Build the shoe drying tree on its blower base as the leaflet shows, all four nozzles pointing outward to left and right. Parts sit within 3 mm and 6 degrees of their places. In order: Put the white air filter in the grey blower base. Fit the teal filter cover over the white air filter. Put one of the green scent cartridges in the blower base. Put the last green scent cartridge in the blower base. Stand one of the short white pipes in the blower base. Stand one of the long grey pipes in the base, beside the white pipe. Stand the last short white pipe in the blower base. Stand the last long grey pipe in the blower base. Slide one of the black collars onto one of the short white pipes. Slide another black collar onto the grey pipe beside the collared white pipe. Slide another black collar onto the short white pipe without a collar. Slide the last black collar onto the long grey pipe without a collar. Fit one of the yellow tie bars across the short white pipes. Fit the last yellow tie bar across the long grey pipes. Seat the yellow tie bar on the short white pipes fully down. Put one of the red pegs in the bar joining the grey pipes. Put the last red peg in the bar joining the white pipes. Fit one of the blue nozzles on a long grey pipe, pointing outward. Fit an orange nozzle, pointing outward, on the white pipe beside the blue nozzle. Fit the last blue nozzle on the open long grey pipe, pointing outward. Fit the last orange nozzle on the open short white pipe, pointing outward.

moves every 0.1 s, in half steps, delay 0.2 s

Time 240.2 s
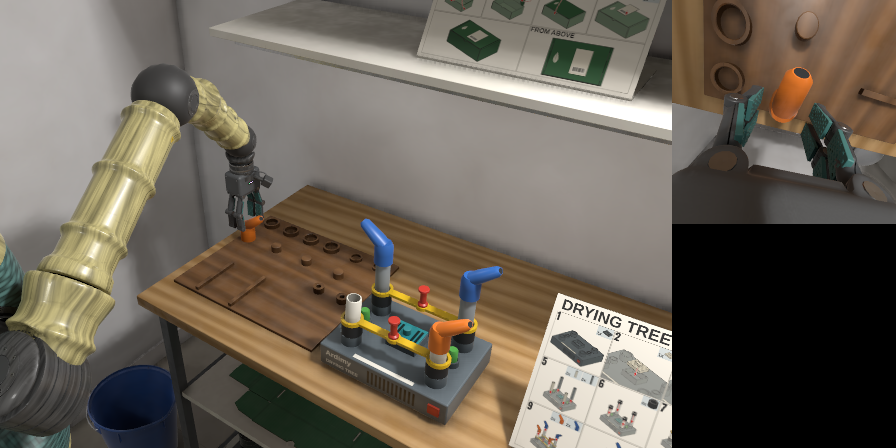C532 R439732615501600500443500418062e426606518

R500518500e511512502
R500508500e504506501
R500502500500498500500
hold
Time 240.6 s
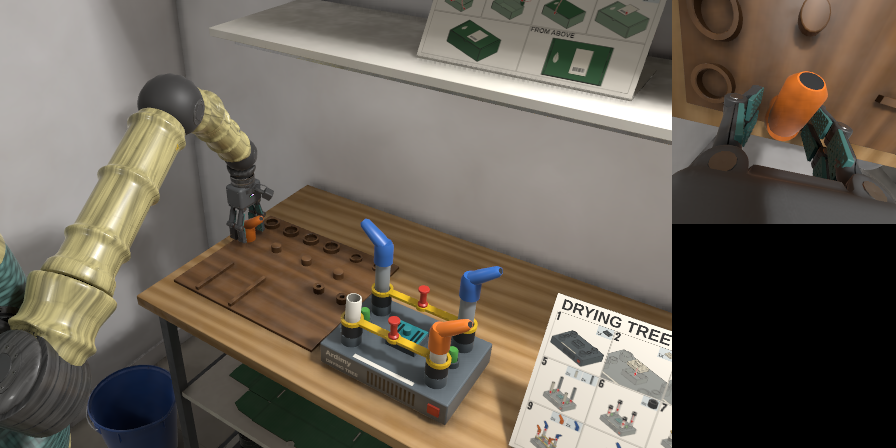C532 R439738615501600500443500418062e427609519

hold
hold
R498500499500500500470
hold
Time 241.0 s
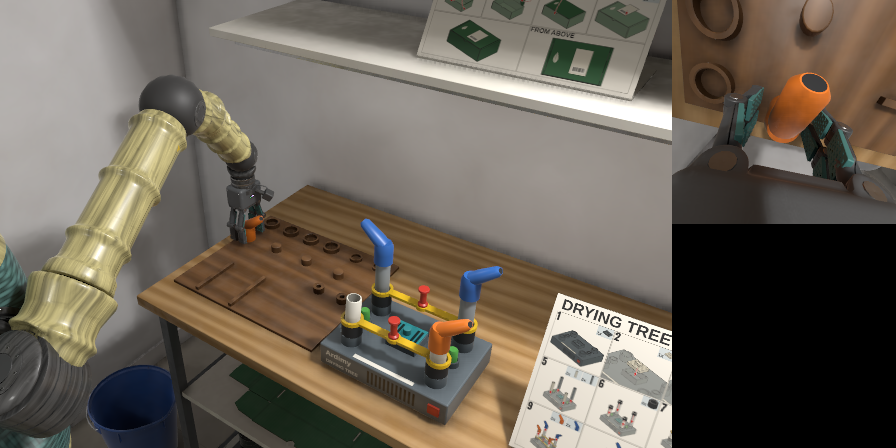C532 R440738615501600500443500418062e427609519

hold
hold
hold
R500498500500500500492
R500492500
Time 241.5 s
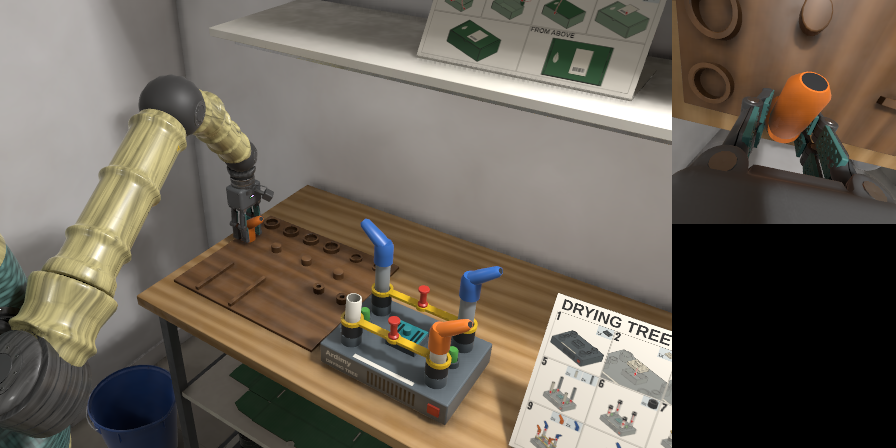C532 R439738615501600500443500418038e427609519

R500482500
R501472498
R502462494500498500500
R510458482500486500500
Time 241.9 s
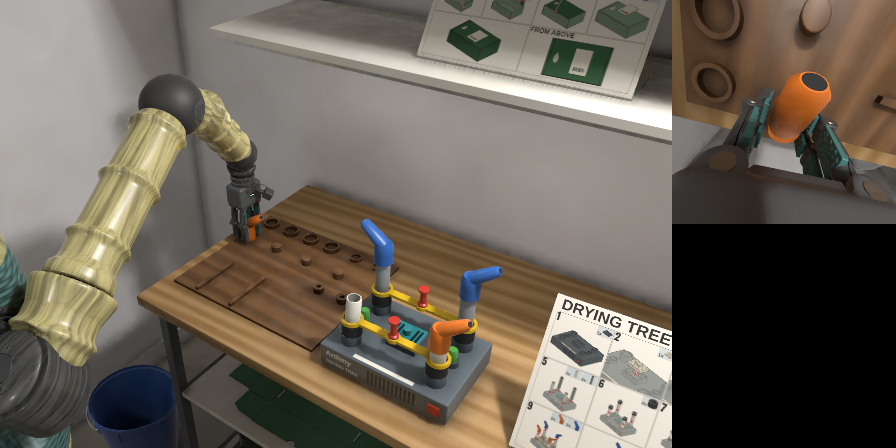C532 R439736615501600500443500418038e427607518

R523456464500472500500
R536452444500456500500
R544450425499442502500
R553450411499432502500e582440420
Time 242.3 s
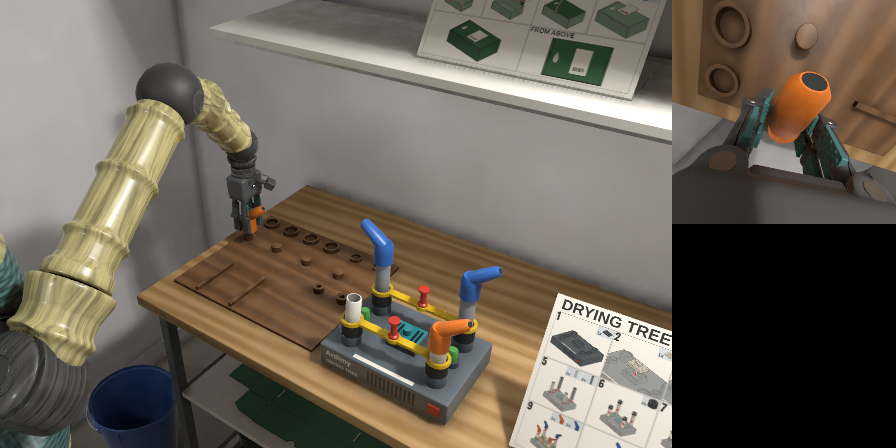C532 R444725608501600500461501408038e432598510

R557452407499428502500e590446411
R558454405499426502500e588452407
R560456404497426500500e587460403
R557458404498426499500e587470400
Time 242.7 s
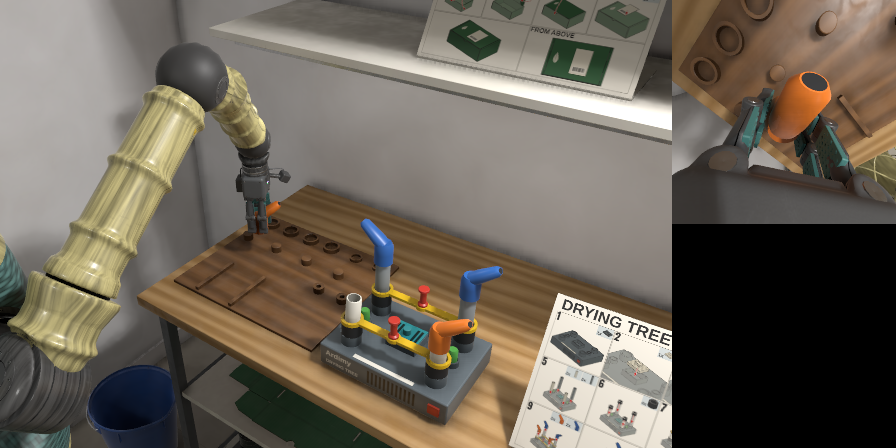C532 R454716591501600501506501400038e450585492

R559462405498426499500
R560462404497424500500
R560464404497424500500
R560466404499426502500e583500384
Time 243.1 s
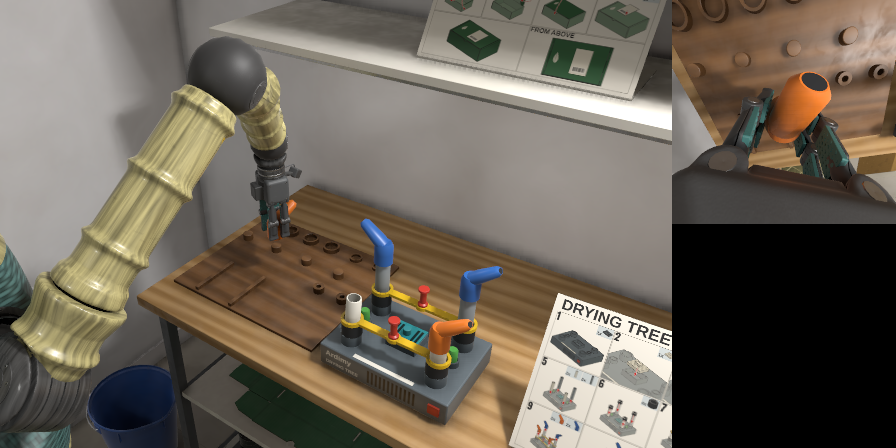C532 R467708570501600501558500419038e468579469

R560466404498426499500e582508378
R561468402498426499500
R560470404497426500500
R560470404497426500500
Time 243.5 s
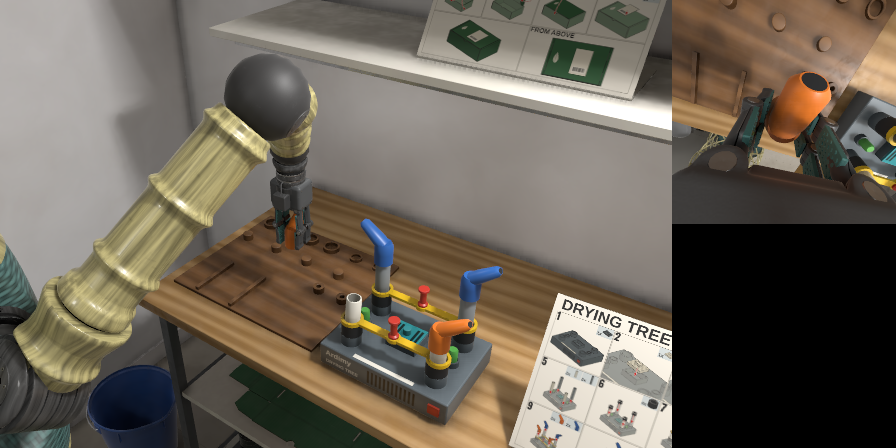C532 R480700549501600501593499462038e485580442

R560472404498426499500e556536374
R560474404498426499500e554544374
R560478404497426500500e547550376
R557480407497428500500e538552382
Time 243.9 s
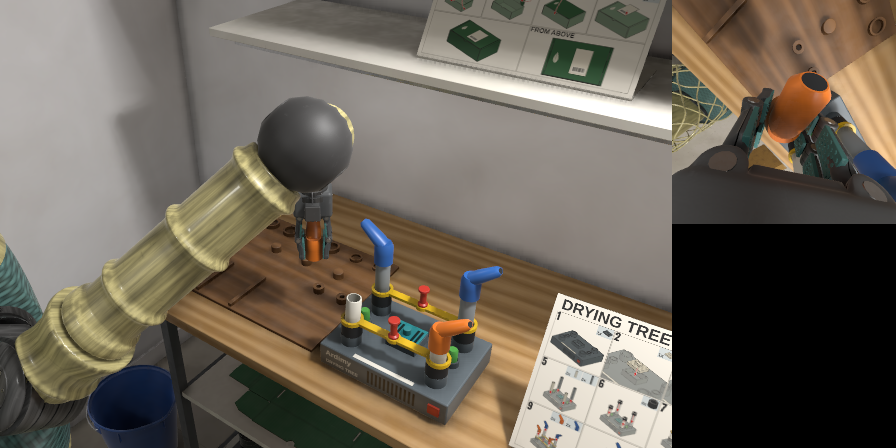C532 R492694528501600501598499518038e497587415

R555484412498432499500e531554392
R548490423498440499500e525550408
R539498436497450500500e518546428
R529506451497462500500e513538448
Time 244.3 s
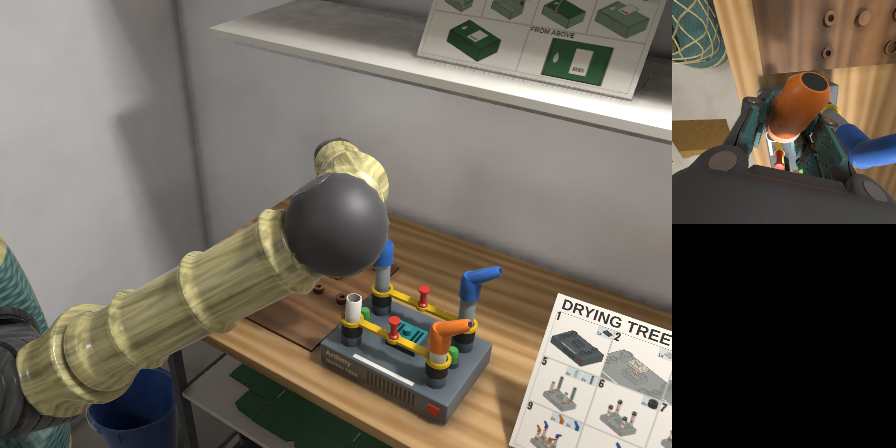C532 R504690508501600501576499565038e505599390

R519514469498476499500e509528468
R512518484498486499500e507516485
R504520493e505510497
R500516500e503504503
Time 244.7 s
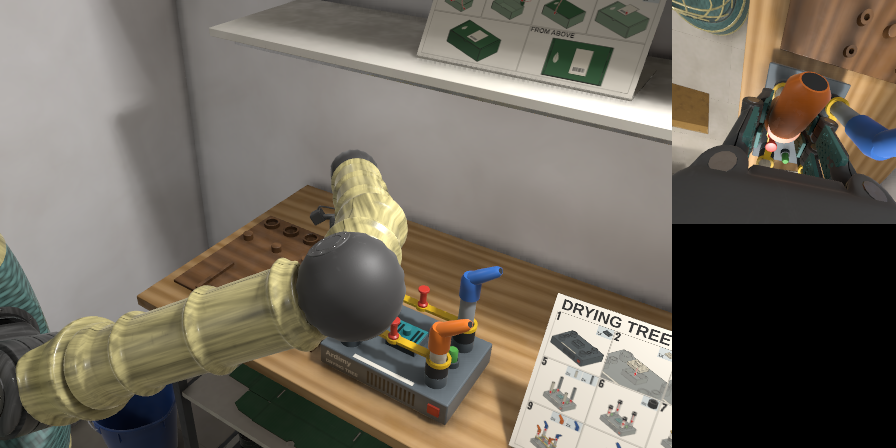C532 R510692499501600501558499582038e507606382

hold
hold
R498498499
hold
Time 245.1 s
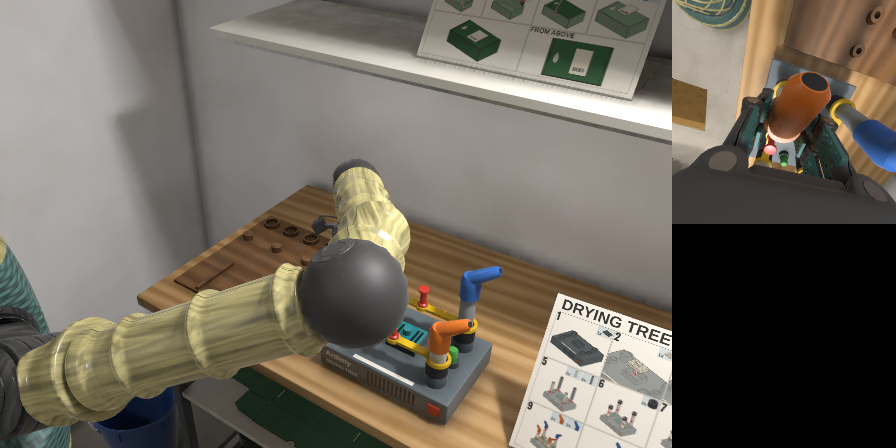C532 R511694499500600500557500582038e507606383

hold
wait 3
R497498503
hold
hold
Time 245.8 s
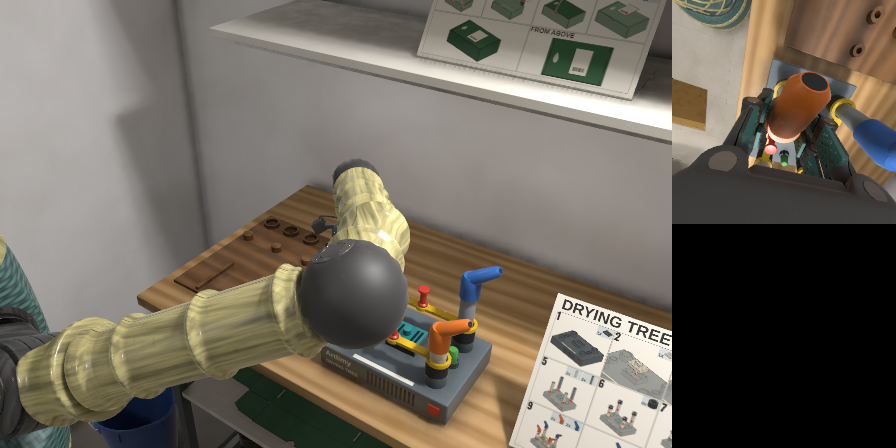C532 R510694499500600500557500582038e507606383

hold
hold
R502504501
R502508504
R502508504
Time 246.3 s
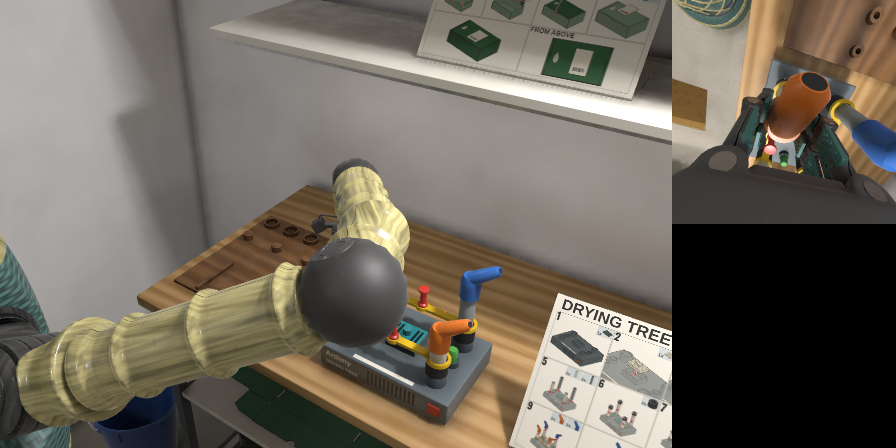C532 R510694499500600500557500582038e507606383

R500508503
R499510502
R497512500
R497510500
